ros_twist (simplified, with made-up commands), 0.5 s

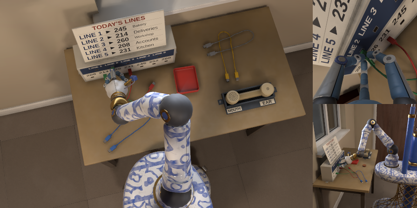R 583 132 128, 85 1 -53, -53 -2 -85, 10, tips 0 -8 143, 14 6 146, -15 6 145. Base. Camera 72 58 1510, 24 -5 -97, -22 -97 -1

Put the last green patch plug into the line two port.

twist: {linear: {x: -0.014, y: -0.001, z: 0.002}, angular: {x: 0.00, y: -0.06, z: -0.03}}
gripper: {position: 0.010}
thumb: {thumb_x: 0.000, thumb_y: 0.011, thumb_z: -0.001}
index: {index_x: 0.003, index_y: 0.002, index_z: 0.001}
middle: {middle_x: -0.002, middle_y: 0.001, middle_z: -0.001}
cmd_vel: {linear: {x: 0.000, y: 0.000}, angular: {z: 0.000}}
